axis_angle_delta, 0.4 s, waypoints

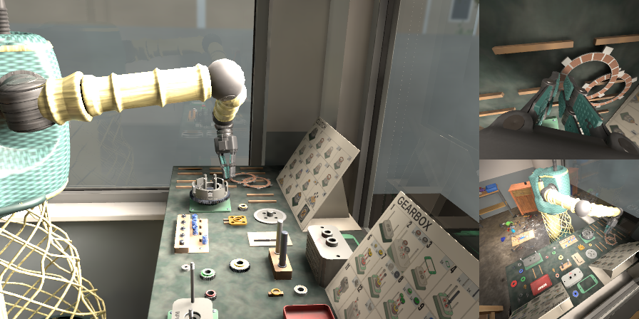R 759 -117 29, -7 -35 -93, 67 -71 22, 11. Base. Camera -70 -1436 640, 52 79 -33, 84 -54 3

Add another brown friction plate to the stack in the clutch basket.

position: -0.3 -0.2 1.7; rotation: 0.29 0.68 0.68 0.4; gripper: 0.7
